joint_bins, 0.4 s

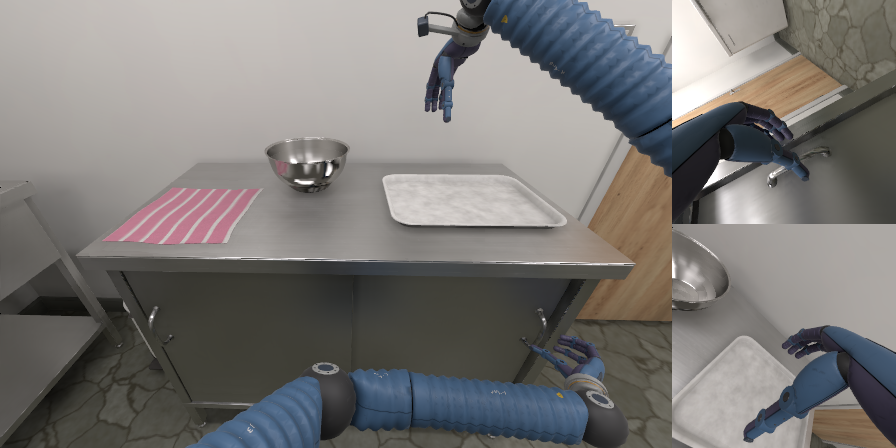R joints 106 35 -63 86 -115 96 -137, 863 -211 1158, 0 0 -100, 100 0 0, 116, tips 15 -27 139, 23 111 142, 6 111 142, -11 111 137. L joints 61 -20 -93 72 -18 -63 6, 627 -516 628, 92 13 -37, -14 99 0, 53, tips 15 -11 144, 23 -74 142, 5 -84 142, -11 -84 137. Torso joints 222. Camera 164 -2 1282, 85 4 -53, 4 -100 -1

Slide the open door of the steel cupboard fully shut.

128 128 128 128 128 128 128 255 128 128 128 128 128 128 128 128 128 128 128 128 123 127 126 134 124 121 127 108 127 129 127 128 128 128 128 134 128 128 135 128 128
